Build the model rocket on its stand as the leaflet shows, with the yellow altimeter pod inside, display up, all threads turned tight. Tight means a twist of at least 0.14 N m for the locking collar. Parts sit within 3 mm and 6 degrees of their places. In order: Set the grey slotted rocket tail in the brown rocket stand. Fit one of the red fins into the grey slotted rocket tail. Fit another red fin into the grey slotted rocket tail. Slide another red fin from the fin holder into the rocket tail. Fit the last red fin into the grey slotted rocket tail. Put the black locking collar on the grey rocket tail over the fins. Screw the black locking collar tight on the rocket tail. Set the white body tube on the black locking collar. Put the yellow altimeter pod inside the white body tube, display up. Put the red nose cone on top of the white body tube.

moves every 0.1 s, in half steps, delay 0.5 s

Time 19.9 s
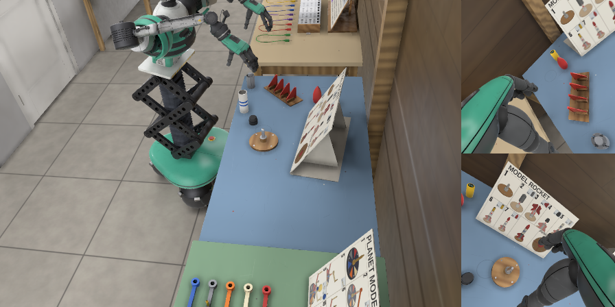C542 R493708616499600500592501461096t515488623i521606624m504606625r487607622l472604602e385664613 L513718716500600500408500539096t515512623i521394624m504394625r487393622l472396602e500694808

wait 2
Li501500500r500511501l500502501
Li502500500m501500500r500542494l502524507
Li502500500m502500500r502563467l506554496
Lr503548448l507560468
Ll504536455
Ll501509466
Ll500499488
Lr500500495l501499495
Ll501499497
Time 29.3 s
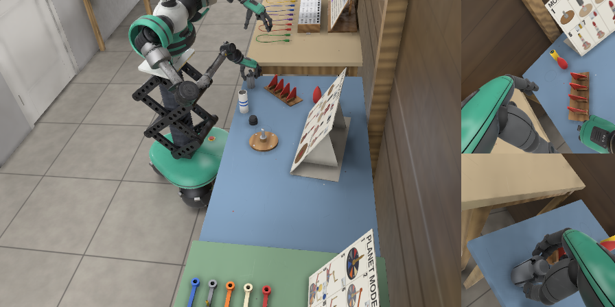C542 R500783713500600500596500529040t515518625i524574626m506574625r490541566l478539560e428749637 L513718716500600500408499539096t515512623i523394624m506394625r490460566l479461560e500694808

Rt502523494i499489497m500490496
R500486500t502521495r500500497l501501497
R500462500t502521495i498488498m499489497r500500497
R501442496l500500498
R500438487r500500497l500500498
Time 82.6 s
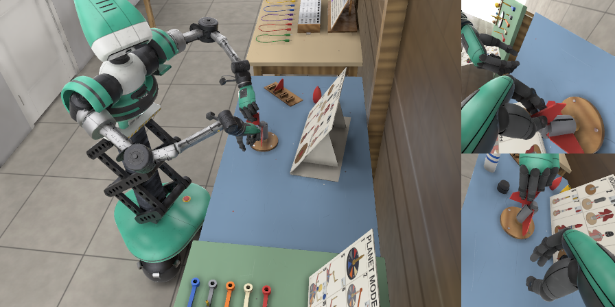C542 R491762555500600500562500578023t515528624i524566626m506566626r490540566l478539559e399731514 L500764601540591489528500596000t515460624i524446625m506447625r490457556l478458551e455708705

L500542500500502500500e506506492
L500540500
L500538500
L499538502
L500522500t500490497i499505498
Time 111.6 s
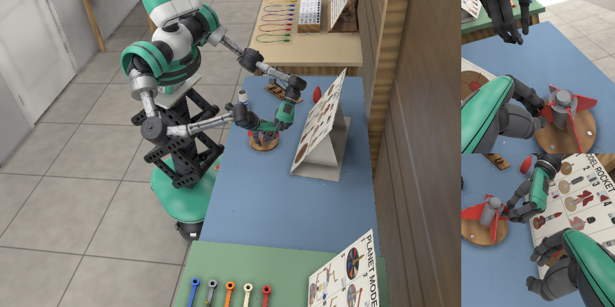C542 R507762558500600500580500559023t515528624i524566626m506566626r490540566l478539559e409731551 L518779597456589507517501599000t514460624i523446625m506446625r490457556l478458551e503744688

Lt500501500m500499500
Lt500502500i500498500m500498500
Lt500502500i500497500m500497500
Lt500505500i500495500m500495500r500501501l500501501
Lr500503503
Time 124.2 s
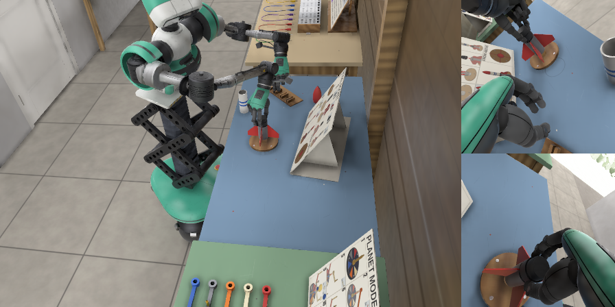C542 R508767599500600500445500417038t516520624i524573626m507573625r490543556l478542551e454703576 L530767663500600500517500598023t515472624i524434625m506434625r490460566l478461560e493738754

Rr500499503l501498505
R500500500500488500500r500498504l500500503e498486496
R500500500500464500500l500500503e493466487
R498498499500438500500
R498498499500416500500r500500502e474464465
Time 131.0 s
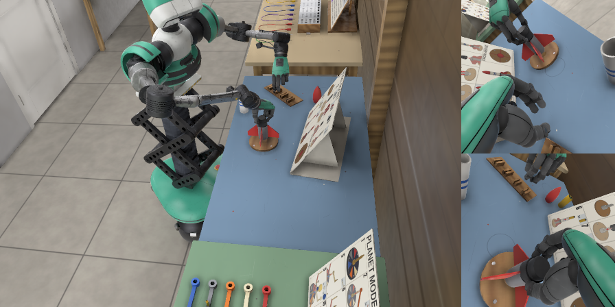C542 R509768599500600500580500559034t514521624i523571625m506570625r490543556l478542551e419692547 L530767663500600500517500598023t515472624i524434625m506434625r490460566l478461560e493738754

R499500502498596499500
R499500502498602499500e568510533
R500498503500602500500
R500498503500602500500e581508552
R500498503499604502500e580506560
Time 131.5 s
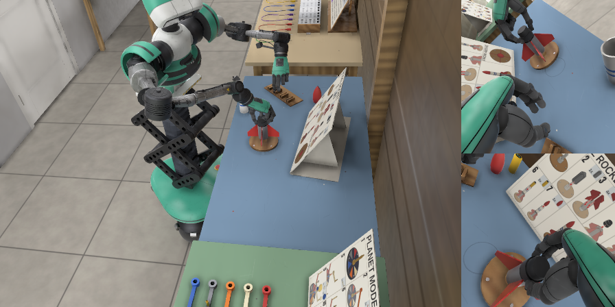C542 R508768599500600501600500494034t515522624i523572625m506570625r490543556l478542551e420699547 L531767663500600500517500598023t515472624i524434625m506434625r490460566l478461560e493738754

R500498503499604502500
R499500504499602502500e567498564
R500500503499602502500e561470565
R500498503499602502500e552470563
R500498503502590501500e538482552
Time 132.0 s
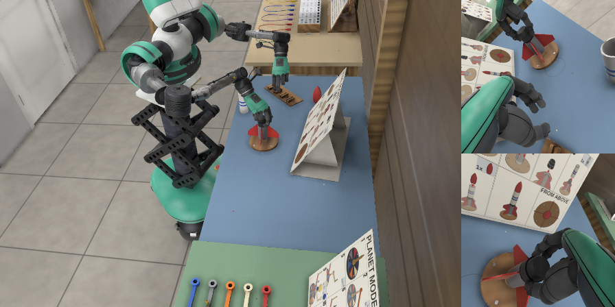C542 R508768599501600501552500415034t515522624i523572625m506570625r490543556l478542551e438702558 L530767663500600500517500598023t515472624i524434625m506434625r490460566l478461560e493738754

R499498502502572501500e528482542
R500498500500546500500e518482529
hold
R500498500500504500500
hold
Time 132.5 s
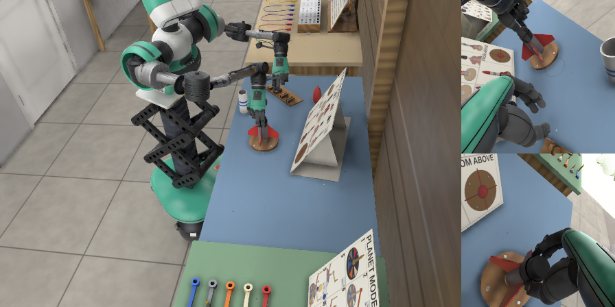C542 R508768599501600500464501407034t515522624i524572625m506570625r490543556l478542551e453699574 L530767663500600500517500598023t515472624i524434625m506434625r490460566l478461560e493738754

Rt501513497
Rt500506499i500496499m500497499
Rt500499500i500501500m500501500
hold
Rt500499500i500502500m500502500
Rt500498500i500502500m500502500
Rt500496500i500504500m500504500
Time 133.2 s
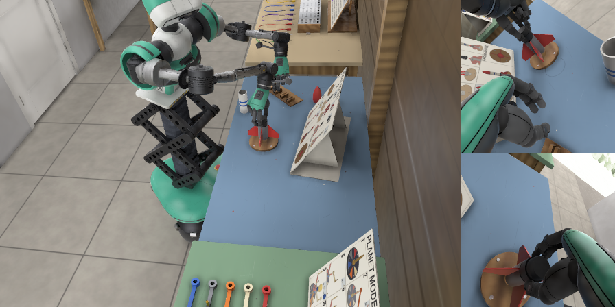C542 R508768599501600500445500416036t515520624i524572625m506571625r490543556l478542551e455696577 L530767663500600500517500598023t515472624i524434625m506434625r490460566l478461560e493738754

Rt500494500i500506500m500508500r500498504l501498502
Rr500499503l500499503
Rr500498507l500498505
Rl500500504
R500500500500482500500r500500504l500500502
R500500500500456500500r500500502l501500502
R500498500500430500500r500500502l500500502e481472475
R499498502500410500500l500500502
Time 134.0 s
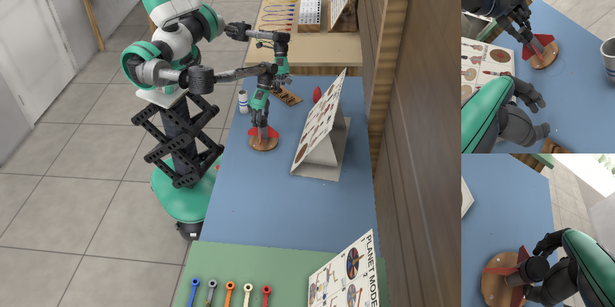C542 R508767599501600500445500416051t515514624i524580625m506580625r490541559l478540554e455696577 L530767663500600500517500598023t515472624i524434625m506434625r490460566l478461560e493738754

R499498502498402499500e463460459
R498500499498400499500
R498498499499398502500l501499501
R500498500499398502500e437478444
R500498500500400500500e435480450
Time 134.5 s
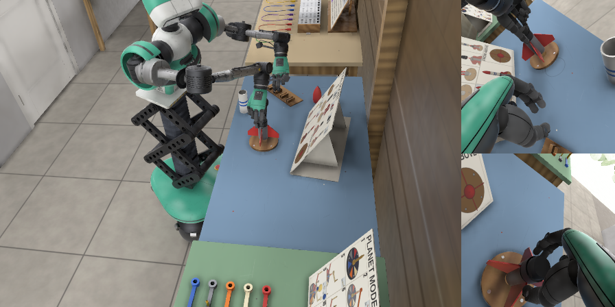C542 R509767599500600500482500402052t515513624i524580625m506581625r490540565l478540558e451691572 L530767663500600500517500598023t515472624i524434625m506434625r490460566l478461560e493738754

R497500500501400498500
R497498500501398498500e429492455
R498500499500400500500
R501498498500412500500e456488479
R502498497501430498500e475480493 Le500500500
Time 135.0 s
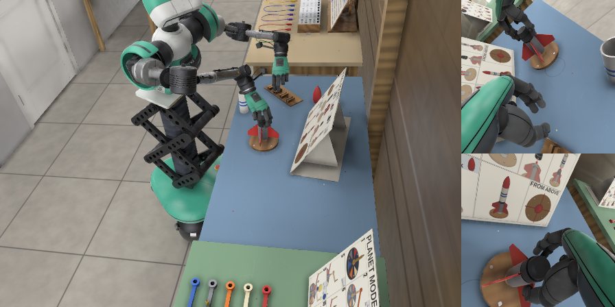C542 R508768599499600500570500428052t515513624i524580625m506581625r490540566l479539560e436684559 L530767663500600500517500598023t515472624i524434625m506434625r490460566l478461560e493738754

R501500498503440500500e494468508
R502498497502444501500
R504496498501448498500e493520489
R504500498501450498500e485568473
R501500496500450500500
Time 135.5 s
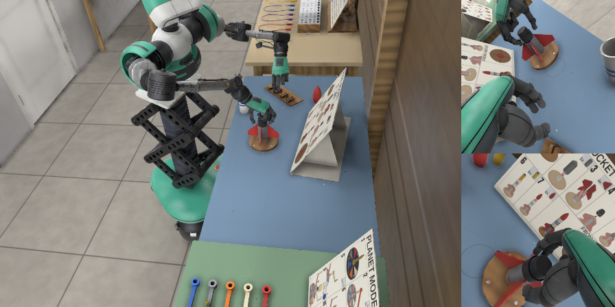C542 R508768600500600499600500509052t515513624i524580625m506581625r490540566l479539560e423681551 L530767663500600500517500598023t515472624i524434625m506434625r490460566l478461560e493738754

R501498496500444500500
R498500499500430500500
R499500502500420500500
R499500502498410499500
R500500500498402499500e564532535
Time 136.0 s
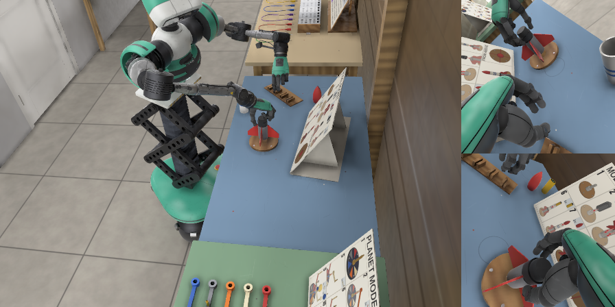C542 R508768600500600500583500556052t515513624i524580625m506581625r490540566l479539560e421687549 L530768663500600500517500598023t515472624i524434625m506434625r490460566l478461560e493738754

R502500501500398500500
R502500501499398502500e582514561
R500502500497398500500
R500500500497396500500e577500574
R500502500497396500500
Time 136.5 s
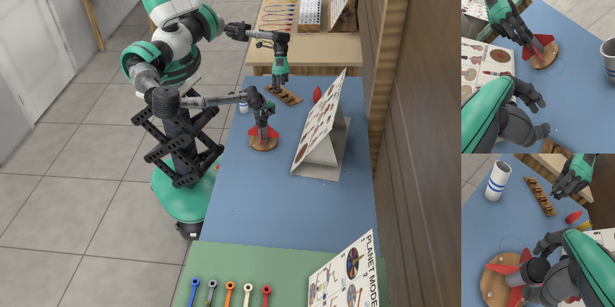C542 R508768599501600500525500597052t515513624i524580625m506581625r490540566l479539560e430701552 L530767663500600500517500598023t515472624i524434625m506434625r490460566l478461560e493738754

R503500500496398499500
R500498500494412501500e542490560
R500498500494430501500
R501498498496456499500
hold
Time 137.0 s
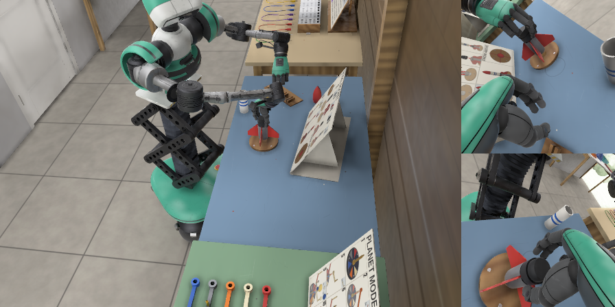C542 R508768599501600502435499576052t515513624i524580625m506581625r490540566l479539560e449704570 L530768663500600500517500598023t515472624i524434625m506434625r490460566l478461560e493739754

hold
hold
hold
Rt500505500i500496500m500496500
Ri500495500m500495500
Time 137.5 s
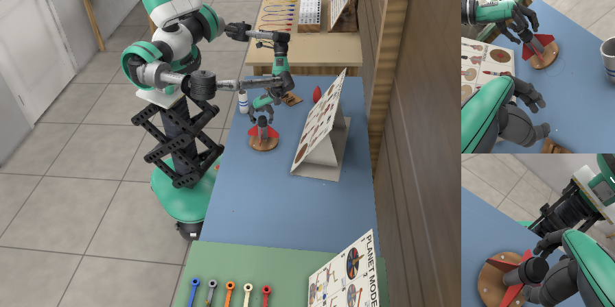C542 R508767600500600501403500523052t515513624i524580625m506581625r490540566l479539560e456703579 L530767663500600500517500598023t515472624i524434625m506434625r490460566l478461560e493738754

Rt500505500i500495500m500495500
Rt500504500i500495500m500495500
Rt500504500i500496500m500495500
Rt500499500i500496500m500495500
Rt500498500i500496500m500495500
Ri500496500m500495500
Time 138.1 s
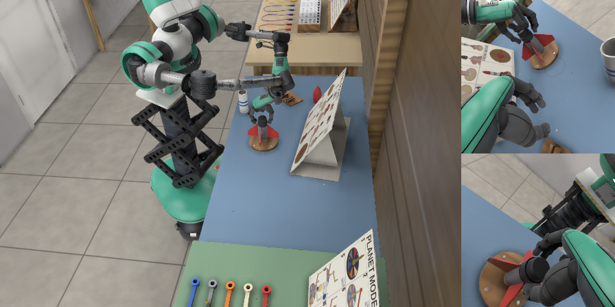C542 R508767599500600500403500524044t515517624i524576625m506577625r490540566l479539560e456703579 L530767663500600500517500598023t515472624i524434625m506434625r490460566l478461560e493738754

Rt500506499i500499499m500498499
Rt501513498i499497499m500496498r500500498l500500498
Rt501519497i499493499m500493497r500500497
Rt501517497i499492499m500492497r500500497l501500497
R498500499500510500500t501517497i499491498m500491497r500500497
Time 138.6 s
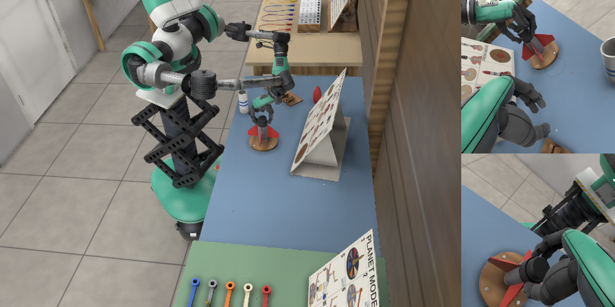C542 R508767600500600500403500524038t515517624i524571625m506570626r490540566l479539560e456703579 L530767663500600500517500598023t515472624i524434625m506434625r490460566l478461560e493738754

R498500499500532500500i499491498r500500497l501501497
R498500499500558500500r500500497e480502470
R500500500501582498500r500500497l500500498
R498500499501596498500t503517496r500501497l500500498
R498500499503602500500e439500428
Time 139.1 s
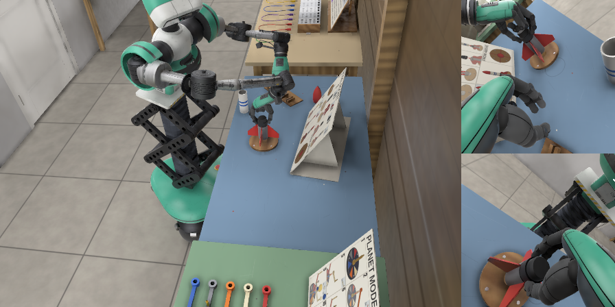C542 R508768599500600500404500526034t515520624i524570625m506569625r490540562l479539557e456703579 L530767663500600500517500598023t515472624i524434625m506434625r490460566l478461560e493738754

R498500499503604500500r499501498l500501498
R498498499501604498500e425490430
R498498499501604498500
R497498498503604500500t504517497r500501499l500501499e419480445
R497498498503600500500
